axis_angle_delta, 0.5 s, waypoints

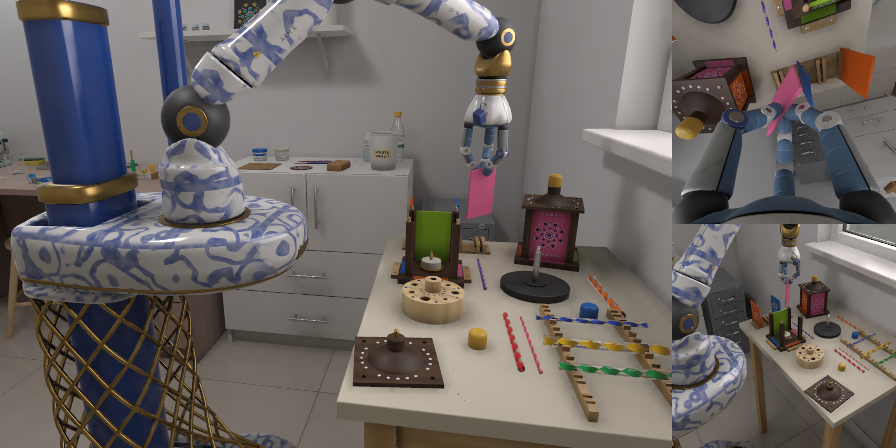R 553 263 188, -2 5 -100, -70 71 5, 0, tips 0 -10 146, 6 4 145, -5 4 146. Base. Camera 463 -757 363, -20 94 -28, 98 21 -2

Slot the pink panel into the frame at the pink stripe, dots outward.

position: -1.9 -4.7 4.1; rotation: -0.02 0.00 -1.00 49.4; gripper: 1.7; thumb: 0.0 1.9 -1.1; index: -2.2 -1.4 -1.8; middle: 2.3 -1.5 -2.0
base: 0.0 0.0 0.0
